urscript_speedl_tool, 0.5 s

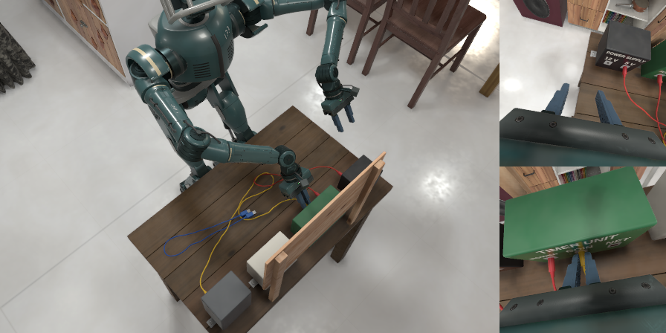R 197 1396 651, 40 80 -44, -73 -1 -69, 10. L 350 1322 935, 41 80 -43, -73 0 -69, 50. Base. Camera 2246, 0 87 50, 100 0 0

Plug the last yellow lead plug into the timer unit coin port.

speedl(in_tool([0.018, 0.005, 0.010, -0.01, 0.03, 0.00]), a=5) # right
rq_move(255) # right
speedl(in_tool([0.000, 0.000, 0.000, 0.00, 0.00, 0.00]), a=5) # left
rq_move(138) # left
set_base([-0.001, 0.000, 0.000])
